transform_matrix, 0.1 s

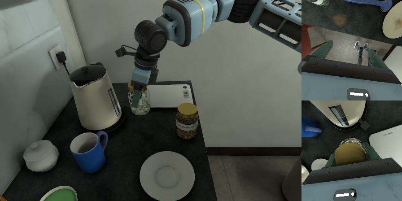R 633 -338 127, 28 -2 -96, -10 -99 -1, 72. L 440 347 240, 0 0 -100, 0 -100 0, 110. Camera 530 163 480, 10 -80 -59, -99 -6 -8
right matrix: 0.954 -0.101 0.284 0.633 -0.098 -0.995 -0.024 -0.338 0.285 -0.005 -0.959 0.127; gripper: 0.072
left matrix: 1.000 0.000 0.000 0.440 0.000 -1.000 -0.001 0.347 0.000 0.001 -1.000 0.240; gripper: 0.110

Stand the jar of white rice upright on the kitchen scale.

right matrix: 0.947 -0.153 0.282 0.622 -0.148 -0.988 -0.039 -0.393 0.285 -0.005 -0.959 0.131; gripper: 0.062
left matrix: 1.000 0.000 0.000 0.439 0.000 -1.000 0.000 0.346 0.000 0.000 -1.000 0.240
